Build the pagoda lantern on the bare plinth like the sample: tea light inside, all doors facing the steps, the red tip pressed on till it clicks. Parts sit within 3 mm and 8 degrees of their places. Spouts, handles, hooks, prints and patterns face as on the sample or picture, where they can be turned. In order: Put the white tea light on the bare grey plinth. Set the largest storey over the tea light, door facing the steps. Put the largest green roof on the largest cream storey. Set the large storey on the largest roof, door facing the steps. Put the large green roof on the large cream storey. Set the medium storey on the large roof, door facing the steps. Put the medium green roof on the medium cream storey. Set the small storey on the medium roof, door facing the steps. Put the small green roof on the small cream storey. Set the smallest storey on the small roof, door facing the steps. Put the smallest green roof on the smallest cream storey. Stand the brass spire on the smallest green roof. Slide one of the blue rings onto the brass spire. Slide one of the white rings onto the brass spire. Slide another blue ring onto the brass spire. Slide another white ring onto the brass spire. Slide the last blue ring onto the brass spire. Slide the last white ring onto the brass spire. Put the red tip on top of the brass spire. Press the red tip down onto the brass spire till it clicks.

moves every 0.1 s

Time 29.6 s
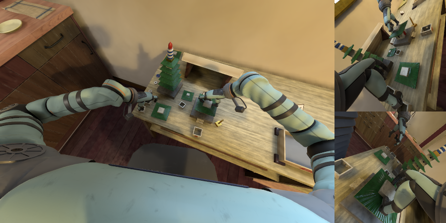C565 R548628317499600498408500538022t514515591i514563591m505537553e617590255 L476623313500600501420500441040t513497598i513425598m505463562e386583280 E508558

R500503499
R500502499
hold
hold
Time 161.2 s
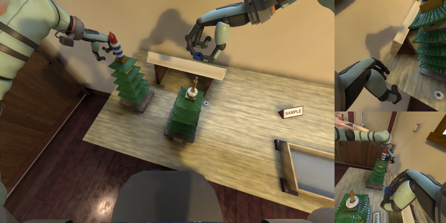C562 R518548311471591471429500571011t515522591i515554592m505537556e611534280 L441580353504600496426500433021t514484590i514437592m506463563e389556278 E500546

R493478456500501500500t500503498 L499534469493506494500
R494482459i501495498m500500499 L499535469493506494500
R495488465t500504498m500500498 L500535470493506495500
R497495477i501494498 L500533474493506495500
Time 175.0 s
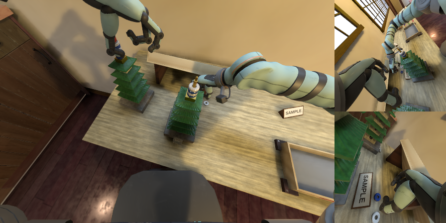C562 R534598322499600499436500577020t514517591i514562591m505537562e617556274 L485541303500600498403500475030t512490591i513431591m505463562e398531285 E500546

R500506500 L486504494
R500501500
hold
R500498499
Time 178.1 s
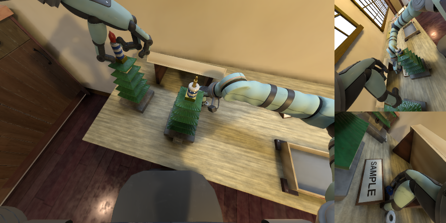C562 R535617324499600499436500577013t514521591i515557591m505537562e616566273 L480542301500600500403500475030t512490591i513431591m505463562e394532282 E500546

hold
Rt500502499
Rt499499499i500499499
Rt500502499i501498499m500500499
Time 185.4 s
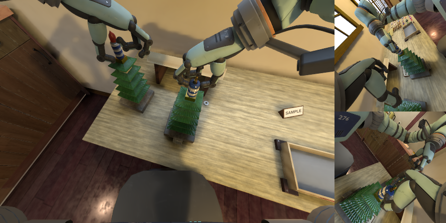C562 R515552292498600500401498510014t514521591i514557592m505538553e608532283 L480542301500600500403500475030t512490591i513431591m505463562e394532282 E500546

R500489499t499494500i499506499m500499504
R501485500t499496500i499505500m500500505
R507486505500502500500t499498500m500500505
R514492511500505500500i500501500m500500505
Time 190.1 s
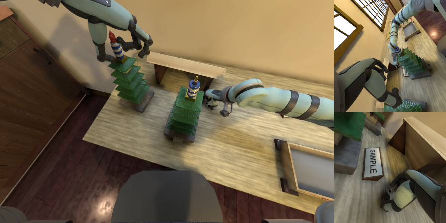C562 R546617320497600498444500583012t514521591i514555591m505536562e624561264 L480542301500600500403500475030t512490591i513431591m505463562e394532282 E500546

Rt499499500i500499500
Rt500502499i501497499m500500498
Rt500504498i501495498m500500497
hold
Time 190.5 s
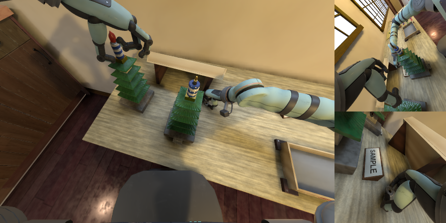C562 R546617320497600498444500583012t514521590i515555591m505536561e624561264 L480542301500600500403500475030t512490591i513431591m505463562e394532282 E500546

R499493499t501506498i501494498m500500497
R499484499i501493498m500500497
R497472497500497499500
R493459493500493500500i501493497m500500497
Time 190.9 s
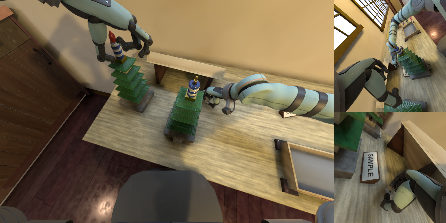C562 R546610320498600499442500582010t515523590i515555592m505536557e624557264 L480542301500600500403500475030t512490591i513431591m505463562e394532282 E500546

R489451489500488500500
R486448487500484500500
R484447486500482500500m500500498
R484447485500481500500
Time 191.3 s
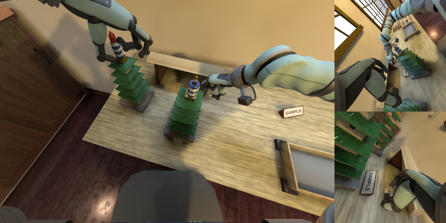C562 R541592316498600499428500570010t515523590i515555592m505536555e624545266 L480542301500600500403500475030t512490591i513431591m505463562e394532282 E500546

R483447484500481500500t500504498m500501498
R482448484499482501500
R481449483499482501500i501494497
R480450481500481500500
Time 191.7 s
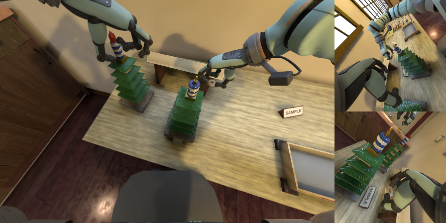C562 R533567308498600498410499544011t515523590i515555592m505537553e620537270 L480542301500600500403500475030t512490591i513431591m505463562e394532282 E500546

R477452479500481500500
R474454477499482500500
R473459476499484500500
R473466475500486501500
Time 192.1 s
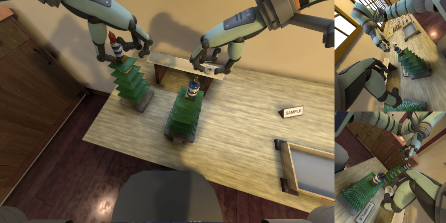C562 R522547299500600498402500519011t515523590i515555592m505537553e611529279 L480542301500600500403500475030t512490591i513431591m505463562e394532282 E500546

R478478479500491501500
R487492487500496501500
R494500493
R498501497
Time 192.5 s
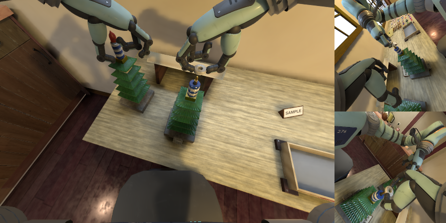C562 R515542292499600498400499510011t515523590i515555592m505537553e606526282 L480542301500600500403500475030t512490591i513431591m505463562e394532282 E500546

hold
hold
hold
R500500499
R500502499
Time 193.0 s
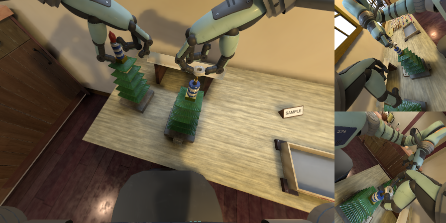C562 R515543292499600498401499510011t515523590i515555592m505537553e606526282 L480542301500600500403500475030t512490591i513431591m506463562e394532282 E500546

hold
hold
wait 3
R501499499
hold
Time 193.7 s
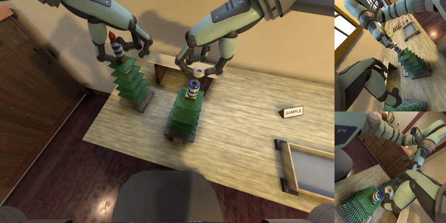C562 R515543292499600498401499510011t515523590i515555592m505537553e606526282 L480542301500600500403500475030t512490591i513431591m506463562e394532282 E500546

hold
hold
R500499498
R500500498
hold
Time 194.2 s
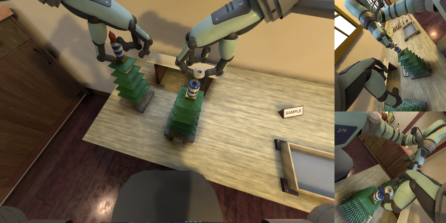C562 R515544292499600498401499510011t515523590i515555592m505537553e606526282 L480542301500600500403500475030t512490591i513431591m505463562e394532282 E500546

hold
hold
R500500499502500500500
R500501498503500501500
R500504498502500501500
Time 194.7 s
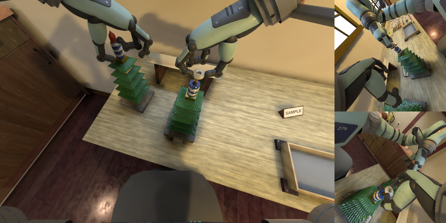C562 R515545292498600500401498510011t515523590i515555592m505537553e607527282 L480542301500600500403500475030t512490591i513431591m506463562e394532282 E500546

R500506499
R500506499
R500506499
R500507499
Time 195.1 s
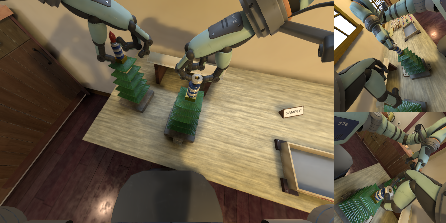C562 R515548292498600501401498510011t515523590i515555592m505537553e607529282 L480542301500600500403500475030t512490591i513431591m505463562e394532282 E500546

R500506498
R500505498
R500503499
Rt499504499i501493497
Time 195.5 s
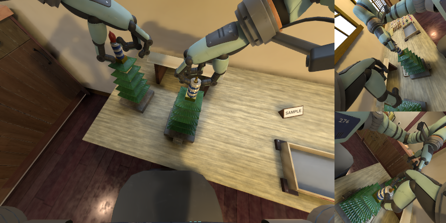C562 R515550292498600501401498510011t515523590i515555592m505537553e608530282 L480542301500600501403500475030t512490591i513431591m505463562e394532282 E500546

hold
hold
Ri501492496
Ri501494497
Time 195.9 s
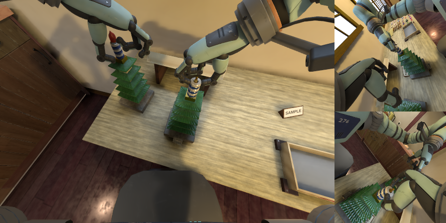C562 R515550292498600501401498510011t514522591i515554591m505537553e608530282 L480543301500600500403500475030t512490591i513431591m505463562e394532282 E500546

R500500499t500501499i500498499
Rt500499500i500501500
hold
Rt500497500i500502500
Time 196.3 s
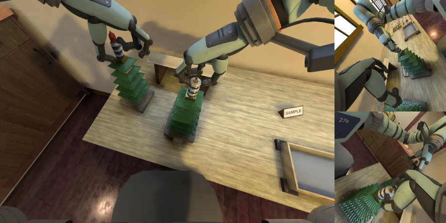C562 R515551292498600501401498510012t514522591i514556591m505537553e608530282 L480542301500600500403500475030t512490591i513431591m506463562e394532282 E500546

R500497499t500497500i500503500
R500495499t499495501i499505500
R500490498t500497500m500500502
R500483499t500499500m500500505
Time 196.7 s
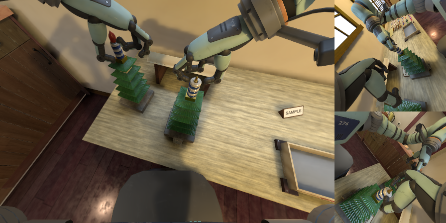C562 R515548292498600500401498510019t513517591i514560592m505537554e608529282 L480542301500600500403500475030t512490591i513431591m505463562e394532282 E500546

R505475508501501500500
R511471518501502500500m500500505
R518485530500504500500m500500504
R524503540500506500500m500499504
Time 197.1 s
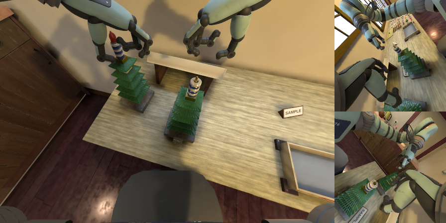C562 R521540303498600501401498514019t514518591i514561592m505537560e608526281 L480543301500600501403500475030t512490591i513431591m505463562e395532282 E500546

R527515544500507500500
R526520543500508499500
R526522542501509499500m500500501
R525523542501508499500
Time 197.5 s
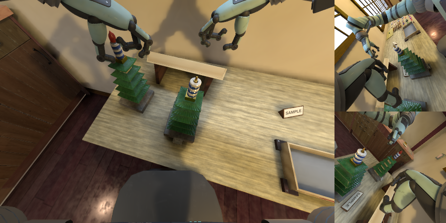C562 R531548319498600500403498525018t514518591i514561592m505536562e611533279 L480542301500600500403500475030t512490591i513431591m505463562e394532282 E500546

R525523542500508499500
R525523542500508499500
R525522543501508499500
R525522542501508499500
